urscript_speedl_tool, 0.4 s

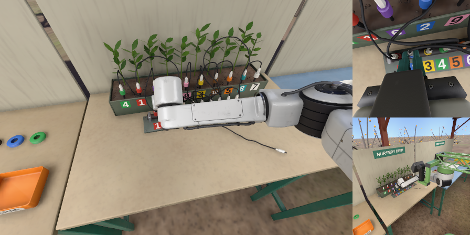R -47 445 433, -11 82 56, 98 0 19, 11. Base. Head -12 50. Camera 537, 0 77 64, 100 0 0

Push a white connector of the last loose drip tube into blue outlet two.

speedl(in_tool([0.002, -0.001, 0.000, 0.00, 0.01, 0.00]), a=5)
rq_move(255)
set_base([0.000, 0.000, 0.000])
set_head([0.00, 0.00])
